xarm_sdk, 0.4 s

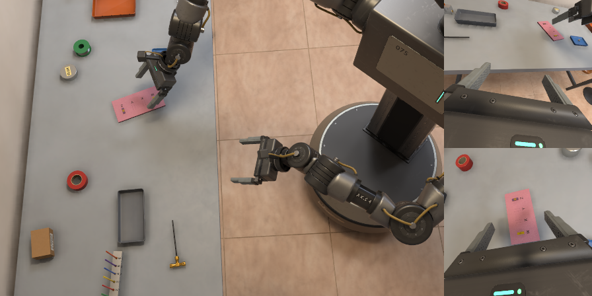R 564 -622 77, 60 -29 -75, -44 -90 0, 105. L 549 -241 95, 43 -73 -53, -87 -50 0, 110. Camera 901 130 1521, -23 -29 -93, -68 73 -6
right.set_servo_cartesian([564.4, -622.4, 76.6, -179.8, -41.6, -26.2])
right.set_gripper_position(814)
left.set_servo_cartesian([548.8, -240.8, 95.0, -179.7, -58.0, -60.2])
left.set_gripper_position(846)

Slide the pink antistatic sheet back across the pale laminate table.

right.set_servo_cartesian([549.6, -611.5, 105.1, -179.9, -41.5, -26.1])
left.set_servo_cartesian([548.6, -240.9, 95.2, -179.7, -58.0, -60.2])
